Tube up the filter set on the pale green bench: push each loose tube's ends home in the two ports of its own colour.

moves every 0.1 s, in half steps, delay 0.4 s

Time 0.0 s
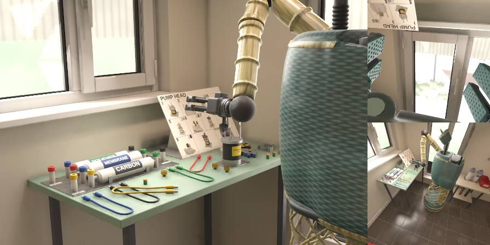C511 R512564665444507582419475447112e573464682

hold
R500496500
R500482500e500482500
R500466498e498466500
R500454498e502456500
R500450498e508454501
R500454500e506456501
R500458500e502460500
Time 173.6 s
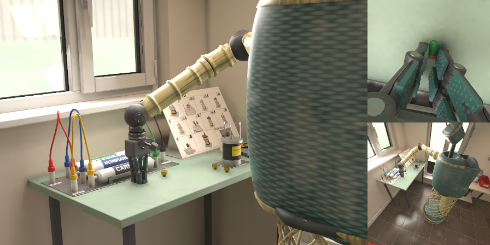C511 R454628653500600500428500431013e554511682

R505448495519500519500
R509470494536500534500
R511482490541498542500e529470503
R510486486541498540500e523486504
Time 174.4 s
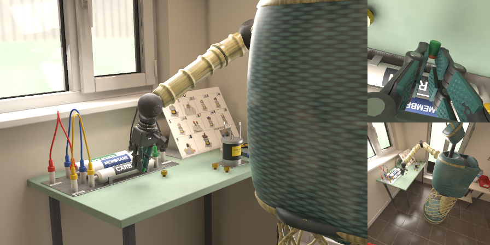C511 R456614652475593525428500431013e563502683

R510502488546500545500e475564498
R512506486546500545500
R512510486543500541500
R512516488539500536500
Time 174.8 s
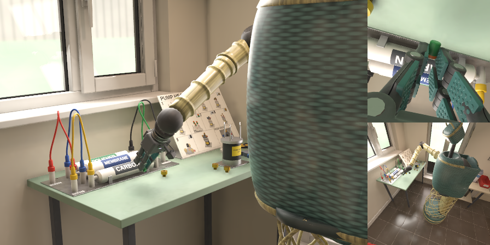C511 R458612649450570550429500430013e566507685

R509520492529500526500
R505524495
R502528498
R500528500
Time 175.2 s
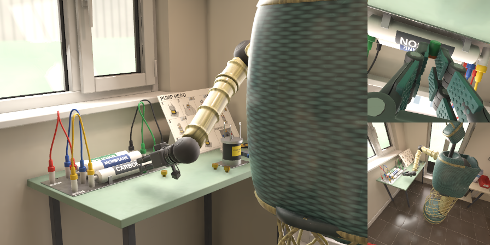C511 R460613646433533567429500429013e559521683

R500526500500500500500
R500524500
R500520500
R500512500
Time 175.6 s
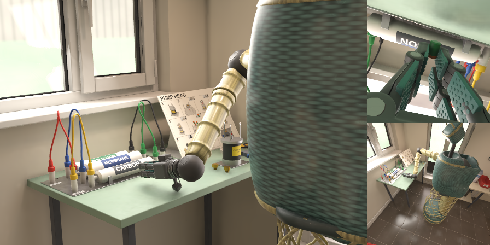C511 R461618645431521569429500429013e554529681

R500506498
hold
hold
R500500500500500500510
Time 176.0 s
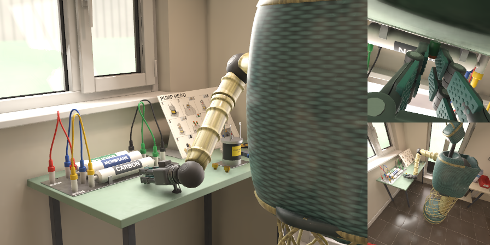C511 R461623645431521569429500429013e552533680

R500500500500500500505
hold
hold
R500500498500500500515
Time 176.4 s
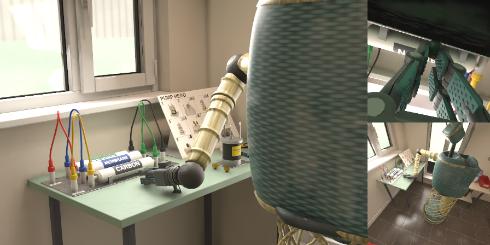C511 R461624645431521569429500429013e552533680

hold
hold
R500498500
hold
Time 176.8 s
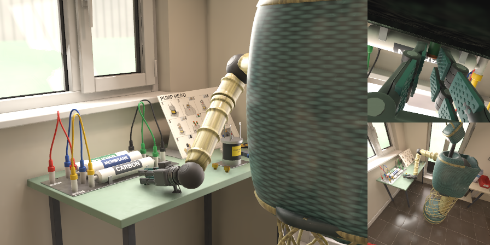C511 R461624645431521569429500429018e552533680

R503494495
R510488488
R521476478
R532460470
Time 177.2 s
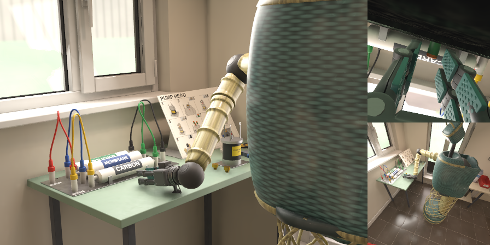C511 R461624645431521569429500429033e552533680

R531444468
R524432476
R514424486
R503418495
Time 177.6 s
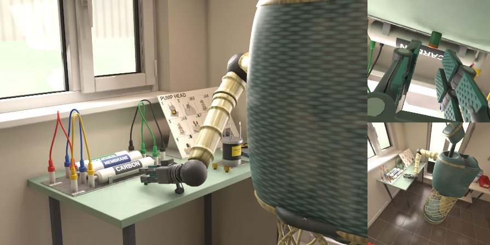C511 R464620642431521569429500429033e553532681

R500418500
R500422500
R500436500
R498456500
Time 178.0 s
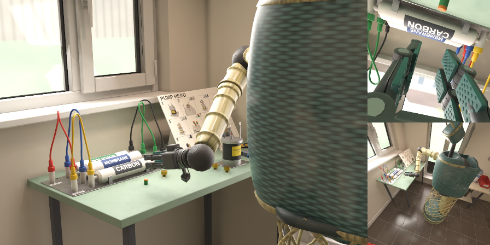C511 R469605637431521569429500429033e557526683

R498478500
R500492500
hold
hold
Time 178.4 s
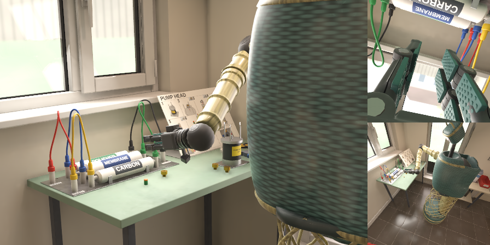C511 R469589637431521569429500429033e563516684

R500498498500500500507
R503494495
R509488490500500500524
R517478481
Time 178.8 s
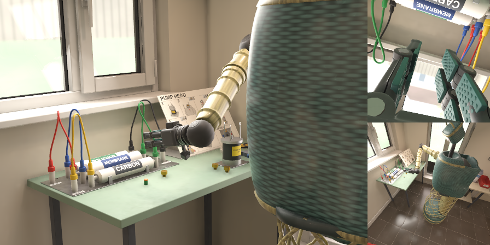C511 R469587637431521569429500429033e564515685

R526470473500500500531
R530466471
R528466471502500500518
R519476479
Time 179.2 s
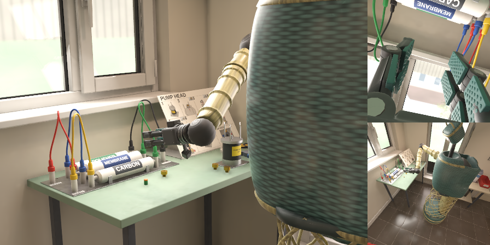C511 R471586636431521569429500429061e565514685

R510486486
hold
R500498498
hold
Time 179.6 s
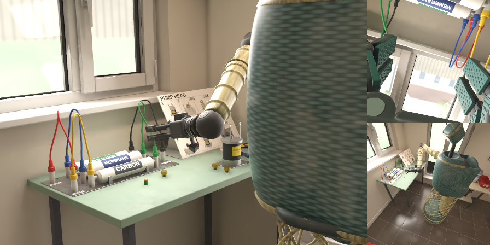C511 R477579630431521569430501429090e566512685

hold
hold
hold
hold
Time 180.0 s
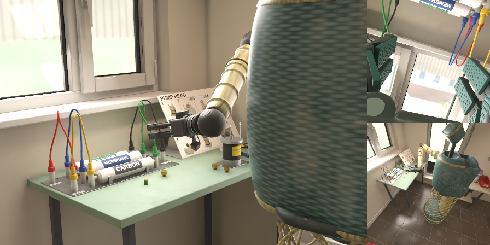C511 R477578629431521569429501429090e565512685

hold
hold
hold
hold
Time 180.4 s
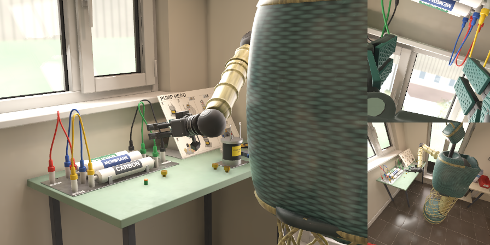C511 R477578629431521569429501429090e565512685

hold
hold
hold
hold
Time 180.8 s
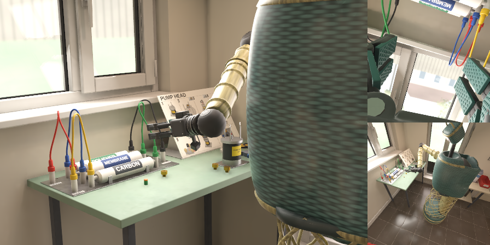C511 R477578629431521569429501429090e565512685

done
